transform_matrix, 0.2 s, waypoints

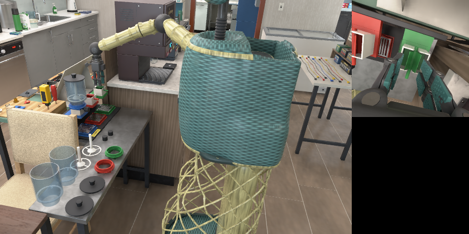R 799 -643 230, -1 0 -100, -10 -99 0, 40. Base. Camera 126 1157 952, 6 -88 -46, -99 -10 4
matrix: 0.995 -0.100 -0.015 0.799 -0.100 -0.995 0.003 -0.643 -0.015 -0.001 -1.000 0.230; gripper: 0.040
base: 0.000 0.000 0.000

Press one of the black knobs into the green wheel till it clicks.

matrix: 0.995 -0.100 -0.016 0.783 -0.100 -0.995 0.001 -0.615 -0.016 0.000 -1.000 0.239; gripper: 0.048
base: 0.000 0.000 0.001
